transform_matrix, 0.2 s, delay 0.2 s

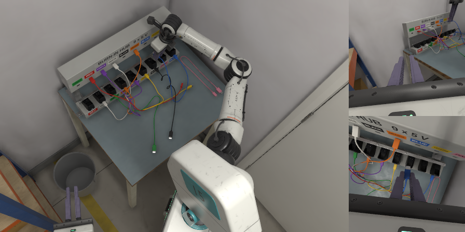R 424 -630 975, 18 -6 -98, -36 -93 -1, 16. L 496 43 966, 51 -84 -17, -86 -51 -3, 16. Base. Camera 185 185 2254, 5 -40 -91, -93 -35 10
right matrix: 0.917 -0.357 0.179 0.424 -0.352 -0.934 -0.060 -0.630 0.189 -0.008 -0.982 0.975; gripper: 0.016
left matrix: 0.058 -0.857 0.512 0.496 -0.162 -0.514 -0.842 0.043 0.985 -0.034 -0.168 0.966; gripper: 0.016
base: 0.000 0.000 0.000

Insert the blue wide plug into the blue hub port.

right matrix: 0.856 -0.486 0.178 0.453 -0.476 -0.874 -0.100 -0.652 0.205 0.001 -0.979 0.970; gripper: 0.000
left matrix: 0.057 -0.857 0.512 0.496 -0.161 -0.514 -0.843 0.043 0.985 -0.034 -0.168 0.966
